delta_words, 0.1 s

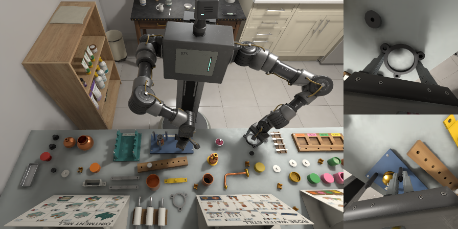R 79 1017 431, 0 100 0, -49 0 -87, 13. L 544 1077 511, 0 100 0, -51 0 86, 85. Base. Camera 1090, 1 84 54, 100 -1 0

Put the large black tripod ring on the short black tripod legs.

R down 1 tipaway 0 open 12 L right 0 close 10 B500500500
